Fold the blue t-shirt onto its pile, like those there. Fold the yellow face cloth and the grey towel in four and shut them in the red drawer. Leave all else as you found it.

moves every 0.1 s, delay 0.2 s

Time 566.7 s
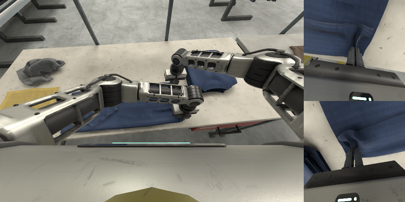C562 R533633347500600500400500490005e581552301 L538633296500600501600500510002e467566294 E500562

hold
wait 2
R498500499 L497500500
R497496499499500501500 L496497500499500500500
R496493499 L495494500
R495491500 L495492500
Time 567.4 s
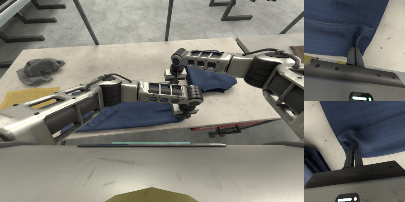C562 R532632347500600500400500490005e581551301 L537632296500600500600500510002e466566294 E500562

R494491500500499500500 L494491500
R493490499 L494490500
R492489499500500501500 L493489499500499501500
R491488499 L491488499
R490487500499500501500 L490488499499500502500
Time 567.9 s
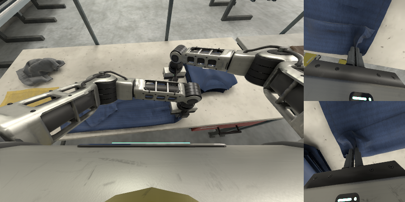C562 R529628346500600500401500489005e581549302 L534628296500600500600500510002e462565296 E500562

R488486499499500501500 L488487499
R487486499500500502500 L487485499
R486485498 L485484498500500501500
R484483499500500501500 L484484498500500502500
R483483499500500501500 L484484498500500502500
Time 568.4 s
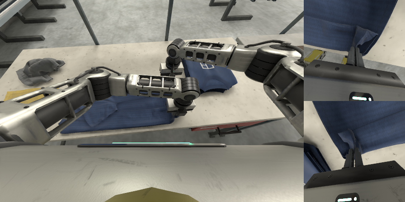C562 R523620346497600499401497490005e580547303 L528620295498600499599502510002e456563299 E500562

R482483498500500502500 L483483498500500502500e487491507
R482483498 L482483498
R482482498499500501500 L481482498500500502500
R481482498499500501500 L481482498
R481482499500500502500 L481482498499500502500
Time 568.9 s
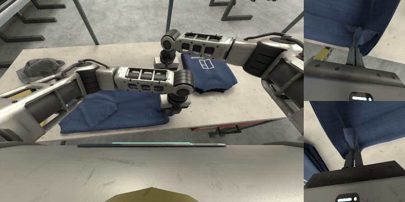C562 R514611345495600499401495490005e575544306 L519611294495600499599505510002e449559302 E500562

R481482498e489490505 L481483498e485486506
R482482498500500501500 L481483498e485480508
R481482498500500501500 L481483498500500502500e486479508
R482483499500500502500 L482483498e487480507
R483483499 L483483498e487479506
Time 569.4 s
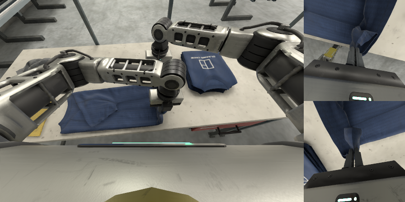C562 R504601344492600499401492490005e569539308 L509602293493600499599507510002e441551305 E500562

R484484498 L484484498500500501500e487482504
R483484498499500501500 L484484498e488481503
R484484499 L484484498499500501500e487479503
R485484499500500501500 L484484498499500502500e488482502
R484485498 L484484499e488487500
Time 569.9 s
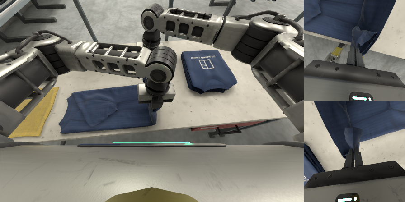C562 R495593343490600498401490490005e563536309 L500593292491600499599509510002e433541307 E500562

R484485498500500501500 L484485499e486488499
R484484498500500501500 L484485498e486483499
R484484498 L484484498500500501500e487478499
R484484498500500501500 L484484498e486480498
R484484498 L484485498500500501500
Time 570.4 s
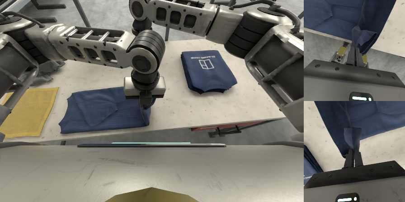C562 R487584342489599498401489490005e556531310 L491585291490599498599510510002e426532307 E500562

R484485499500500501500 L484485498
R483484499 L484484499500500501500
R484485498500500501500 L484485498499500502500
R484485497500500501500 L484485498e486477494
R484484498 L484485498e484474492
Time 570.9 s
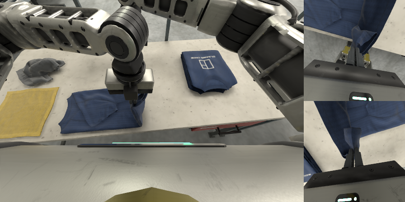C562 R478576341488599498401487490005e548527310 L483576290488599499599512510002e418526305 E500562

R484484498500500501500 L484484499500500501500e484484492
R484485498500500501500 L483484498
R485486499 L485486499500500501500
R491491499 L490492499
hold
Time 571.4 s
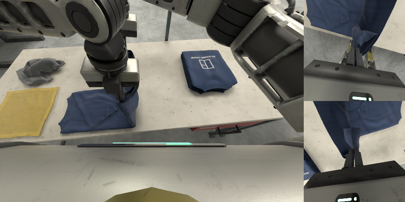C562 R469568340486599498402486490005e540523309 L474568289487599498599513510002e409518300 E500562

hold
L501500500
hold
hold
hold
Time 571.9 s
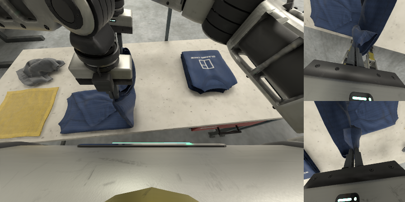C562 R468566340486599498402486490005e539522308 L472566289486599498599514510002e409517300 E500562

hold
hold
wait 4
R499500500
hold
R500500500
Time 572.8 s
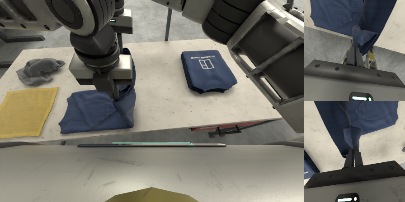C562 R468566340486599498402486490005e539522308 L472566289486599498599514510002e409517300 E500562

hold
R501500500 L501500501 B500500502
R501500500 B500500503
R502500501500501500500 B500500504
R503500501 L501500500500501500500 B500500506
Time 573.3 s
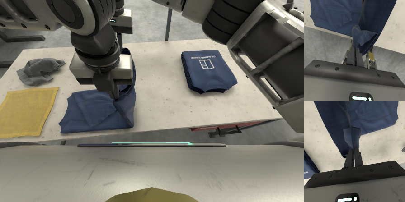C562 R468566340486599498402486490005e539522308 L473567289486599498599514510002e409517300 E500562

R504500501 L502500500 B500500508
R504500501500501500500 L503500501500501500500 B500500509
R505500501 L504500502500502500500 B500500509
R507500502500502500500 L504500502 B500500510
R509500503500502500500 L504500501500502500500 B500500512
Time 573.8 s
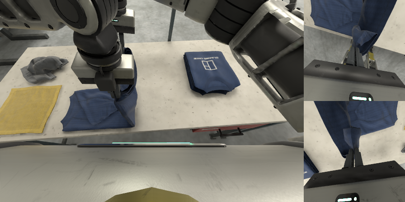C562 R470566341486599498401486492005e541523309 L474567290486599498599514508002e410517301 E500562

R509500502500502500500 L505500502500502500500 B500500514
R509500502500502500500 L506499502500502500500 B500500515
R510500502500503500500 L506499502500503500500 B500500516
R512500502500503500500 L506500502500503500500 B500500517
R514500503500503500500 L507500503500503500500 B500500518
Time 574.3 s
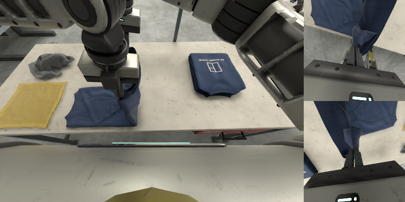C562 R475566342486599499401486496005e546523310 L477566291486599499599514504002e413517302 E500562

R514500503500503500500e515497501 L508500503500503500500 B500500518
R515500503500504500500 L509500503500504500500 B500500519
R516499503500504500500 L509500502500504500500 B500500520
R516500502500504500500 L509500502500504500500 B500500522
R516500502500504500500 L510500503500504500500 B500500522
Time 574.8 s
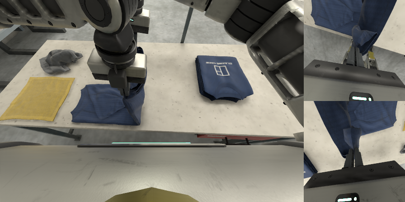C562 R483567343486599500401486502005e554523310 L481567292486599500599514497002e417517304 E500562

R517500502500504500500 L510500503500504500500 B500500523
R519500502500504500500 L511500503500504500500 B500500523
R519500501500504500500 L511500502500504500500 B500500524
R520500501500505500500 L511500502500505500500 B500500524
R520500501500505500500 L511500502501505500500 B500500525
